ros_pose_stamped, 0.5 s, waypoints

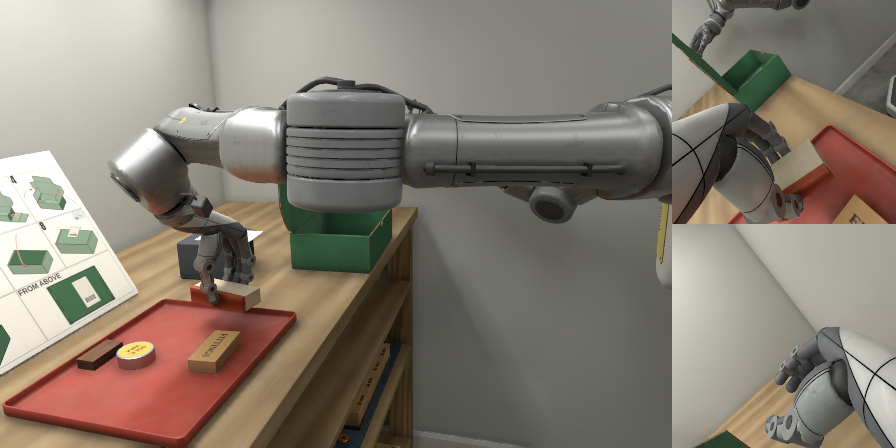R 862 -258 1039, 37 89 -27, 92 -38 0, 37, tips 14 25 134, 25 77 135, 6 78 135, -11 78 131. L 677 365 917, 0 -1 -100, -7 100 -1, 41, tips 14 -22 134, 24 -79 136, 7 -80 135, -11 -79 131. Base. Camera 87 921 1226, 55 -79 -26, -83 -56 -4
right_pose: {position: {x: 0.8620, y: -0.2582, z: 1.0390}, orientation: {x: -0.662, y: -0.441, z: -0.504, w: 0.336}}
right_gripper: {position: 0.0366}
right_thumb: {thumb_x: 0.0143, thumb_y: 0.0247, thumb_z: 0.1341}
right_index: {index_x: 0.0249, index_y: 0.0774, index_z: 0.1353}
right_middle: {middle_x: 0.0061, middle_y: 0.0776, middle_z: 0.1350}
right_ring: {ring_x: -0.0113, ring_y: 0.0781, ring_z: 0.1310}
left_pose: {position: {x: 0.6767, y: 0.3654, z: 0.9166}, orientation: {x: -0.033, y: 0.999, z: -0.007, w: 0.002}}
left_gripper: {position: 0.0410}
left_thumb: {thumb_x: 0.0139, thumb_y: -0.0222, thumb_z: 0.1340}
left_index: {index_x: 0.0244, index_y: -0.0793, index_z: 0.1356}
left_middle: {middle_x: 0.0066, middle_y: -0.0795, middle_z: 0.1353}
left_ring: {ring_x: -0.0113, ring_y: -0.0794, ring_z: 0.1312}
base: {forward: 0.0000, left: 0.0000, turn_left: 0.000}

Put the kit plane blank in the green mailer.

right_pose: {position: {x: 0.8625, y: -0.2578, z: 1.0388}, orientation: {x: -0.662, y: -0.441, z: -0.504, w: 0.337}}
right_gripper: {position: 0.0361}
right_thumb: {thumb_x: 0.0144, thumb_y: 0.0246, thumb_z: 0.1341}
right_index: {index_x: 0.0249, index_y: 0.0772, index_z: 0.1351}
right_middle: {middle_x: 0.0061, middle_y: 0.0775, middle_z: 0.1349}
right_ring: {ring_x: -0.0113, ring_y: 0.0774, ring_z: 0.1311}
left_pose: {position: {x: 0.6759, y: 0.3576, z: 0.9383}, orientation: {x: -0.041, y: 0.999, z: -0.008, w: 0.000}}
left_gripper: {position: 0.0262}
left_thumb: {thumb_x: 0.0149, thumb_y: -0.0422, thumb_z: 0.1298}
left_index: {index_x: 0.0235, index_y: -0.0674, index_z: 0.1335}
left_middle: {middle_x: 0.0065, middle_y: -0.0737, middle_z: 0.1340}
left_ring: {ring_x: -0.0112, ring_y: -0.0761, ring_z: 0.1306}
base: {forward: 0.0001, left: -0.0001, turn_left: 0.000}
